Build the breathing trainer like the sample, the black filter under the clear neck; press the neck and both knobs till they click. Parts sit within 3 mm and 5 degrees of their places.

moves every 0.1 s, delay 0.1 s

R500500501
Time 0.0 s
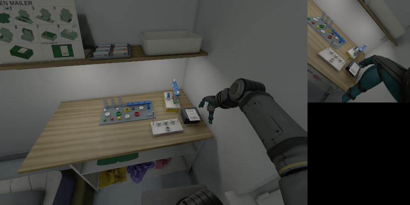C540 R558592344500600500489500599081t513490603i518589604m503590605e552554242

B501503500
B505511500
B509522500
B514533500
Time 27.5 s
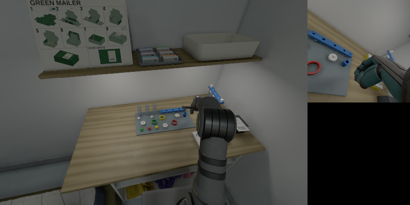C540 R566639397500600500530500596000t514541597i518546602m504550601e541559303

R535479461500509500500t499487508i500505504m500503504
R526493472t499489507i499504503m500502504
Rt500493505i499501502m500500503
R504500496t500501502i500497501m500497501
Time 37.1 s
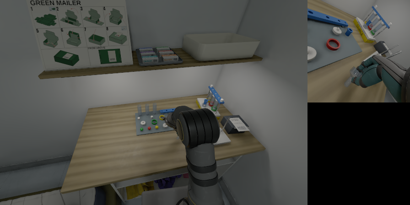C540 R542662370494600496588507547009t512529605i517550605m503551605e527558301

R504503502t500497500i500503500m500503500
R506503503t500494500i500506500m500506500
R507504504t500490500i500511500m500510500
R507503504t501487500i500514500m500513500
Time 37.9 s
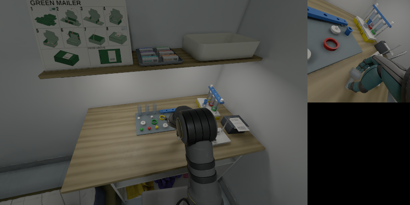C540 R545664371494600496588507547041t513513605i517566605m503566605e527559303

R504500502
R503500502
hold
hold
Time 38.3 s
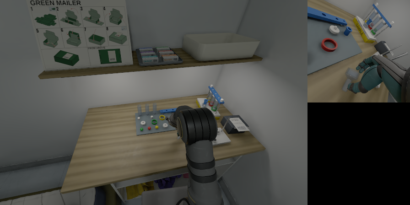C540 R547664372494600497588507547042t513512605i517566605m503567605e527559304

hold
R501492502t500498500i500503500m500502500
R500486503500499500500t500495500i500506500m500505500
R500483504500494497500t500495500m500505500
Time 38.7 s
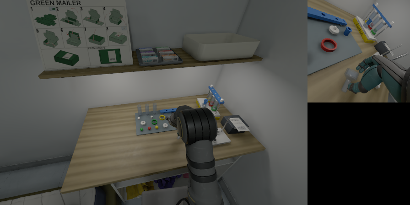C540 R547663373494600497588507547044t513511605i517568605m503568605e528559303

R499486503499488493500
R499490502499482489500
R498492502499480488500
R498494502499479488500
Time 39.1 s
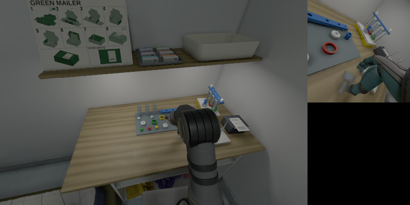C540 R547659373502600496581501558053t513507605i517572605m503572605e527557301

R498494502499479488500
R498495501499479487500
R499495501499479487500
R498495501499478487500
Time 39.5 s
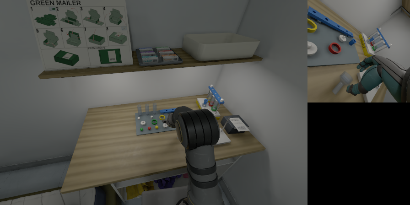C540 R547657374517598497565491575053t513507605i517572605m503572605e525556299

R499495501499478487500
R499495501499478488500
R498496501499479488500
R499496502499479488500
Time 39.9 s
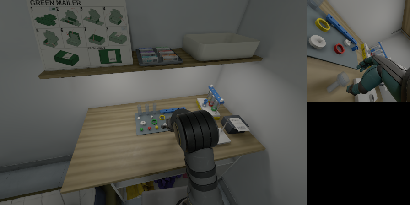C540 R547655374530595501546485587053t513507605i517572605m503572605e524556297

R498497502499479487500
R499497502498479487500
R499497502498479487500
R499498503499479488500
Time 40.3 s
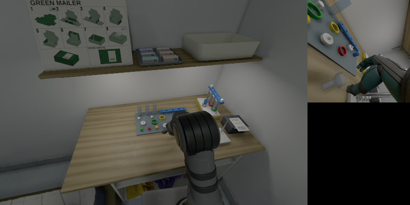C540 R546654375542590508522481596053t513507605i517572605m503572605e524555296

R499498503499478488500
R500500504499478488500
R500500504499479487500
R501502503499479487500
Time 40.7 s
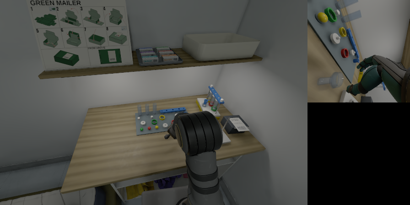C540 R546653376551584518496481598053t513507605i517572605m503572605e525554295

R500503503499479487500
R500505501499479488500
R500506500499479488500
R500505499499482490500
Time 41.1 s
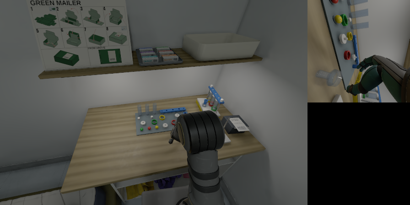C540 R547654378557576531468485594053t513507605i517572605m503572605e527555297

R500505498499485492500
R500507496498488493500e523500504
R501506497498489494500e541500503
R501506496498489494500e558502503
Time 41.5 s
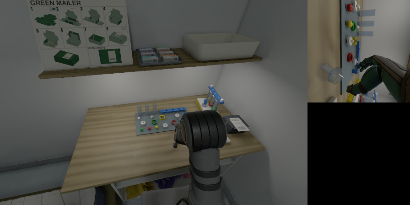C540 R546656377559571540452491587053t513507605i517572605m503572605e533555298

R501502498500489494500e566506499
R500502498500490494500e571512497
R500499499501490495500e576519493
R501500498500489495500e586531488
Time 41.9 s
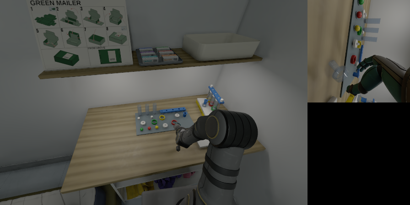C540 R546658376559567546441496581053t513507605i517572605m503572605e554558298

R501500498501487494500e595547481
R503502496501489495500e590558478
R503503495502493496500e574560478
R503503495e549548483
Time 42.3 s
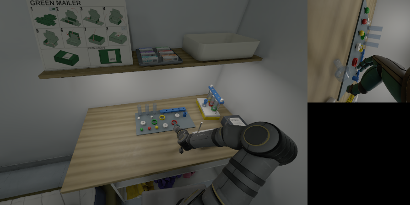C540 R546659375556564553432500573053t513507605i517572605m503572605e582573293

Re528532490
hold
R500501500
hold
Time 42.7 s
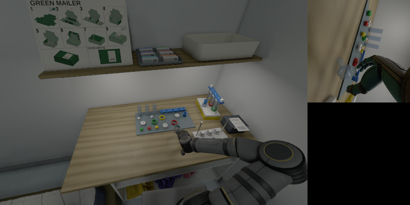C540 R547659374557562554431500572053t513507605i517572605m503572605e588581290

hold
hold
R500505501499499502500e504508499
R500509501498499503500e509515498
R500513501497499504500e512521497
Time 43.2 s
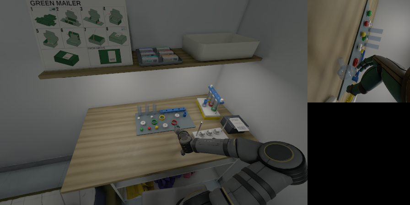C540 R547660374556563554430500572053t513507605i517572605m503572605e590583290

R500514500496498504500e510520497
R500515500496498504500e509518497
R500515501496498503500t500503500i500497500m500497500e507516499
R500513501t500505500i500495500m500495500e508519498
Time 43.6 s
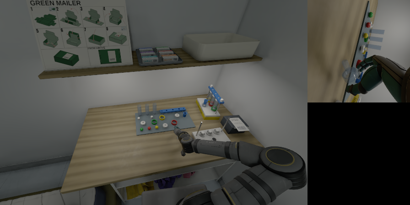C540 R547665374552567553429500571053t513507605i517572605m503572605e593589289

R500510501t500505500i500495500m500495500e509522497
R500507500t500505500i500495500m500495500e508520496
R500504500500500501500t500504500i500495500m500495500e506515496
Rt500504500i500495500m500495500
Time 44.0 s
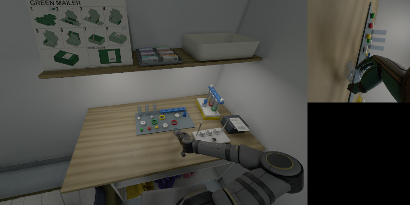C540 R547668374551569552428500570041t513513605i517566605m503566605e595596288

Rt500504500i500496500m500495500
Rt500499500i500501500m500497500
Rt500506499i500497500m500499499
Rt501513498i500493499m500497499
